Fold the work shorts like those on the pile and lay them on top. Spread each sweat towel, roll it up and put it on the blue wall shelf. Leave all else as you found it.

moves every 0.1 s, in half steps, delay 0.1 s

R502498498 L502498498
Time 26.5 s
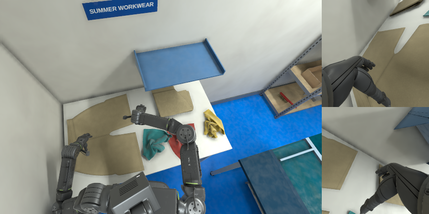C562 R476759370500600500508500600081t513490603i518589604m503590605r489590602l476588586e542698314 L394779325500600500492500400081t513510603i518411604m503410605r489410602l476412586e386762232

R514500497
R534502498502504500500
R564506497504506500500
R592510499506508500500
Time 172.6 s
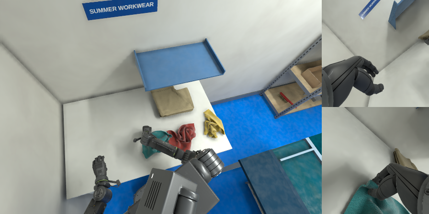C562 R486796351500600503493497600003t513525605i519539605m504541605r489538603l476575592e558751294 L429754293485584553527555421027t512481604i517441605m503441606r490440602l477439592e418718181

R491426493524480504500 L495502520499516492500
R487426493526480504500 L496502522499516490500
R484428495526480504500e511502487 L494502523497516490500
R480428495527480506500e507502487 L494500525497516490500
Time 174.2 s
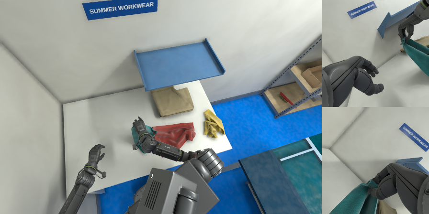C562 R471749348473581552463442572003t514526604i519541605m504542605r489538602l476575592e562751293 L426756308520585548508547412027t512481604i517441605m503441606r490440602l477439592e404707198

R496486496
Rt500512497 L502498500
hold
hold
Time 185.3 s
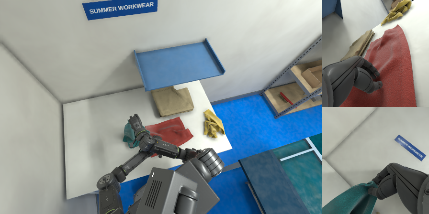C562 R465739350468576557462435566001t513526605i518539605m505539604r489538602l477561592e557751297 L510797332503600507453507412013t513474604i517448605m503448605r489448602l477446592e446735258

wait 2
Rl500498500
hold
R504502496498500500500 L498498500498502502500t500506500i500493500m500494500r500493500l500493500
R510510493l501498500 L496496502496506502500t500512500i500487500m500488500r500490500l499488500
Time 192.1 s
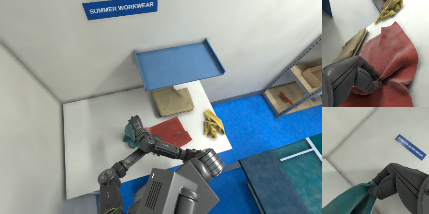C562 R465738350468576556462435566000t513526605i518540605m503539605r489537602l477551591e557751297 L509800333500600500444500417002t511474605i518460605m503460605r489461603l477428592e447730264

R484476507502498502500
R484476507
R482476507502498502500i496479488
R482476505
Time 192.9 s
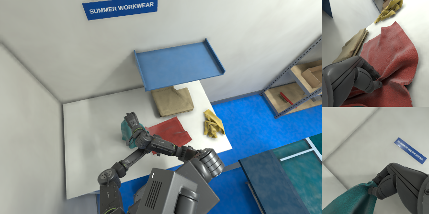C562 R460732352466574557463433564001t513526605i518540605m503539605r489537602l477551591e551749301 L509800333500600500444500417002t511474605i518460605m503460605r489462603l477428592e447730264

hold
hold
hold
hold
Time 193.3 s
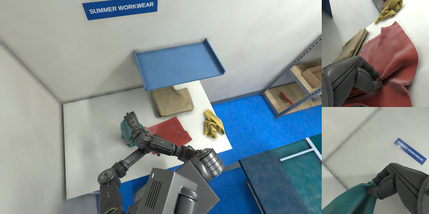C562 R460732352466574558462433564000t513526605i518540605m503539604r489537602l477551591e551749301 L509800333500600500444500417002t511474605i518460605m503460605r489462603l477428592e447730264

hold
hold
R498494500
R494490500
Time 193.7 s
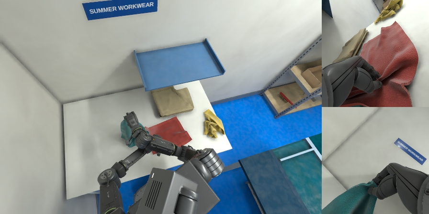C562 R460731352466574558462433564001t513526605i518540605m503539604r489537602l477551591e551749301 L509800333500600500444500417002t511474605i518460605m503460605r489462603l477428592e447730264

R490486503502498502500
R488484503
R488482503
R488482503
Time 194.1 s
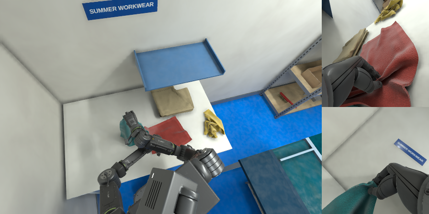C562 R458730353465574558462432563001t513526605i518540605m503538604r489537602l477551591e549749302 L509800333499600500444500417002t511474605i518460605m503460605r489462602l477428592e447730264

R488482503502498500500
R490482503 Li496520489
R492484501502498502500t505540478
Rm502491495
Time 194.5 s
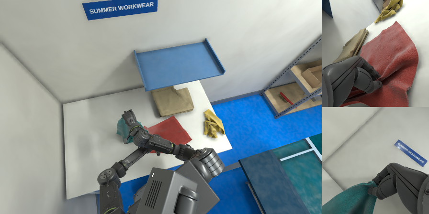C562 R457728353465573558462432563001t513526605i518540605m503538604r489537602l477551591e547748303 L509800333499600500444500417002t511474605i518460605m503460605r489462602l477428592e447730264

hold
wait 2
Rm502491494
R496490498t506545472i496476485m502490493l500499500
R492484501t506546471m502489493
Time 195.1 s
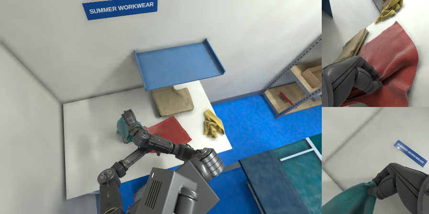C562 R457728353464573558462432563000t513525605i518540605m503537605r489537602l477551591e547748303 L509800333499600500444500417002t511474605i518460605m503460605r490463602l477428592e447730264

R486478503
R484474505i496475484l501498500
R486476503
R490480501 Lr501503498
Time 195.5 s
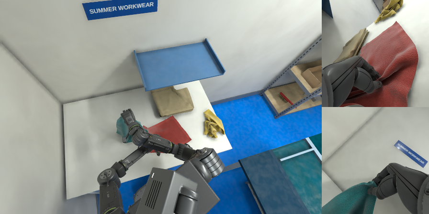C562 R455726354465573558462432563000t513525605i518539605m504536605r489537602l477549591e544747304 L509800334499600500444500417002t511474604i518460605m503460605r490463602l477428592e447730264

Rl501498500
hold
Lr500501500
Rl500498499
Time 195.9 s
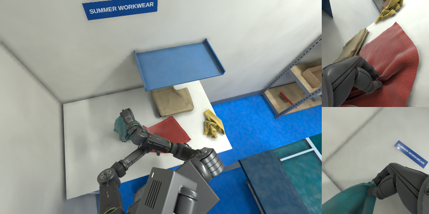C562 R454725355465573558462432563000t513525605i518539605m504536605r489537602l477547592e544747304 L508800334499600500444500417002t511474604i518460605m503460605r490464600l477428592e447730264

hold
hold
hold
hold
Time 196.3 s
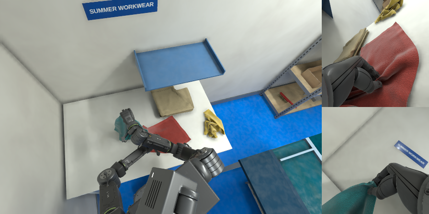C562 R454725355465573558462432563000t513525605i518539605m504536605r489537602l477546591e544747304 L508800334499600500444500417002t511474604i518459605m503460605r490464600l477428592e447730264

hold
hold
hold
hold
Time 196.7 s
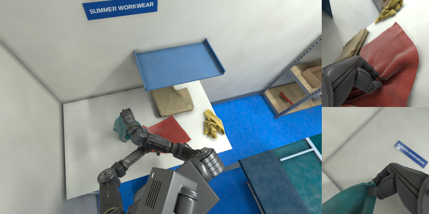C562 R454725355465573558462432563000t513525605i518539605m504536605r489538602l477546591e544747304 L508800334499600500444500417002t511474604i518459605m503460605r490464600l477428592e447730264

hold
hold
Rt507547470
hold
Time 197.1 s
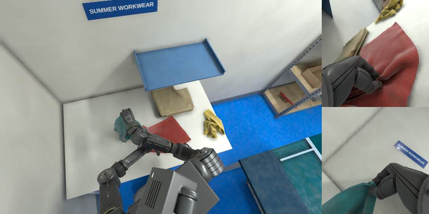C562 R454725355465573558462432563000t513525605i518539605m504536605r489538602l477546591e544747304 L508800334499600500444500417002t511474604i518459605m503460605r490464600l477428592e447730264

hold
hold
hold
hold
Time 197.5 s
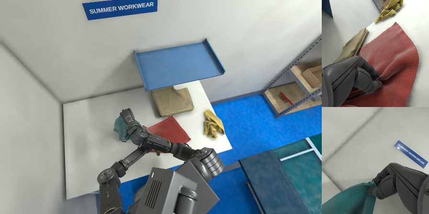C562 R454725355465573558462432563000t513525605i518539605m504536605r489538602l477546591e544747304 L508800334499600500444500417002t511474604i518459605m503460605r490464600l477428592e447730264

hold
hold
R504498494
R511506491500500500500t505542476i497479487m501491494
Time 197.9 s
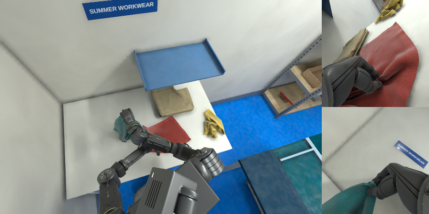C562 R454725355465573558462432563000t513525605i518539605m504536605r489538602l477546591e544747304 L508800334499600500444500417002t511474604i518459605m503460605r490464600l477428592e447730264

R517514489t504538481i497481490m501493495l501501501
R521518488t503535484i497483491m501493496
R521522488500500498500t503533486i498484492m501494496 Lr501502499
R523526488t503532487i498485493
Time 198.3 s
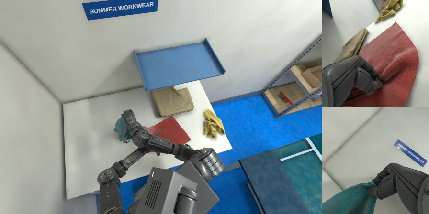C562 R457728353465573558462432563001t513525605i518539605m503537605r489538602l477547592e548749302 L509800333499600500444500417002t511474604i518460605m503460605r490464601l477428592e447730264

R523526486498502498500t502530488i498486493m501494497e529506492
R523526486m502495497
R515518491t502529489i498487494 L502508496
R510512495t502528489
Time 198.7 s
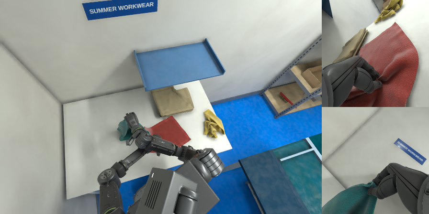C562 R461733351466574558462433564001t514525605i517539604m506538605r489538602l477547592e553749300 L509800333500600500444500417002t511474604i518460605m503460605r490463601l477428592e447730264

Ri498488494
hold
hold
Rt501527490
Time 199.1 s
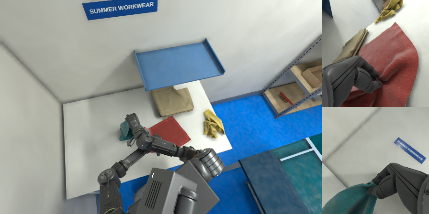C562 R462734351466574558462433564001t514525605i518539604m506538605r489538602l477547592e553750300 L509800333500600500444500417002t511474604i518460605m503460605r490463601l477428592e447730264

hold
hold
hold
hold
hold
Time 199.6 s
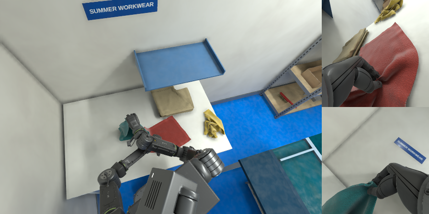C562 R462734351466574558462433564001t514525605i518539605m506539605r489538602l477547592e553750300 L509800333500600500444500417002t511474604i518460605m503460605r490463601l477428592e447730264

hold
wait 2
L502504496t505466484i497517491m501508496r500500499
L502500496t503484494i499500499m500493500r499492501l500499500
L502496496t502508500i500478502m500476502r497470503l500498500
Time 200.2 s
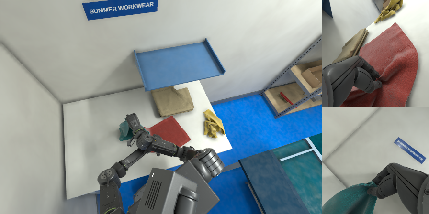C562 R462734351466574558462433564001t514525605i518539605m506539605r489538602l477547592e553750300 L509800333500600500444500417002t511474604i518459605m503459605r490460602l476428592e447730264

L502492496t502520500i500472501m500473501r498471501
L500486498t502525500i499475499m501477499r499474499l501499499
L500480496502498500500t500515500i499478496m501480497r502487497l501500500
L497474490506496498500t500505500i500491498m501490498r502488497l501502500
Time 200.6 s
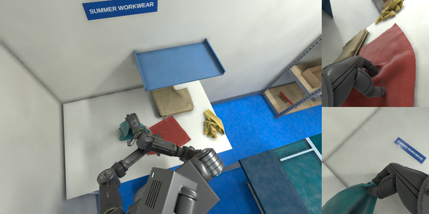C562 R462734351466574558462433564001t514525605i518539604m506539605r489538602l477547592e553750300 L509798333500600500445500417052t513494604i517429605m504429605r488428602l477427592e446730263

L495470480512494493500i500498500m500498500r502497499l500499499
L485464465519492489500t500499500i500503501r500501501
L476460452525488484500i500503501m499503501r500504501
L462458443529484484500l500499500e441532400
